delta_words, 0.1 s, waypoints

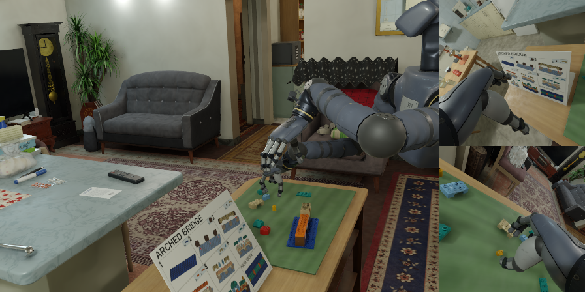R 174 694 1606, -3 100 3, -77 -4 64, 53, tips 15 13 125, 23 81 125, 6 81 126, -10 40 66, -21 39 59. L 153 398 1117, 0 100 0, 93 0 38, 96, tips 15 12 123, 21 -106 124, 4 -106 125, -13 -107 122, -28 -104 102. Base. Camera 792, -2 29 96, 100 6 0

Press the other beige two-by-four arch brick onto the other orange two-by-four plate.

R left 47 down 24 away 47 cw 4 tipleft 1 open 1t500498500i500500500m500500500r500500500l500500501 L right 0 tipaway 0 B500500500
